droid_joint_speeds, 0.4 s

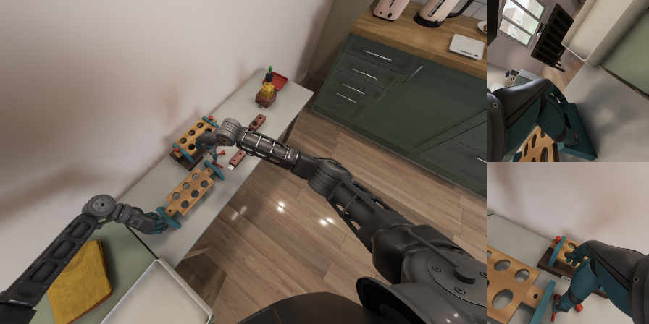R joints 44 20 -53 83 44 -60 20, 602 -7 1015, -9 17 -98, 88 48 0, 83, tips 15 -2 125, 24 96 126, 6 96 125, -10 41 66. L joints 45 59 -72 88 110 -78 -140, 414 274 932, 17 -31 -94, 87 49 0, 40, tips 15 -9 125, 15 -84 125, 7 -44 74, -10 -40 66. Torso joints 513. Base. Camera 217 -24 1655, 40 -16 -90, -38 -92 0

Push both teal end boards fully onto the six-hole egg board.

[-0.28, 0.08, 0.09, -0.22, 0.36, 0.38, -0.38, 0.13, 0.000, 0.000, 0.000, 0.000, 0.000, 0.000, 0.000, 0.000, 0.000, 0.000, 0.000, 0.000, 0.00, 0.00, 0.00, 0.00, 0.00, 0.00, 0.00, 0.59, 0.000, 0.000, 0.000, 0.000, 0.000, 0.000, 0.000, 0.000, 0.000, 0.000, 0.000, 0.000, 0.001, 0.000, 0.000, 0.000]
